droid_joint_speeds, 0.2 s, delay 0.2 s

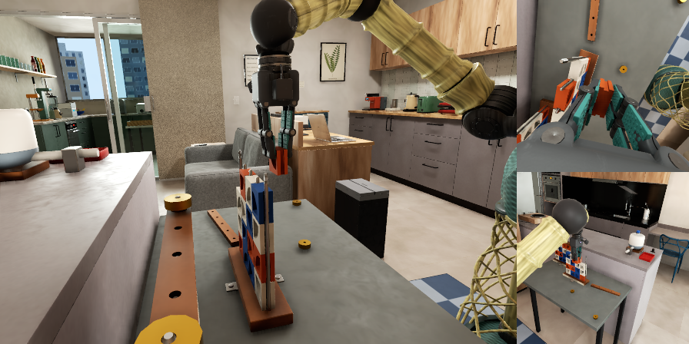R joints 145 34 24 91 -44 -69 -51, 787 -352 254, 0 2 -100, -95 31 1, 22. Torso joints 497. Base. Camera 1145 106 350, -55 -80 -24, -82 57 -3

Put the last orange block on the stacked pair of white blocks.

[-0.14, 0.01, 0.08, -0.42, 0.14, -0.16, -0.20, 0.88, -0.001, 0.000, 0.000, 0.00]
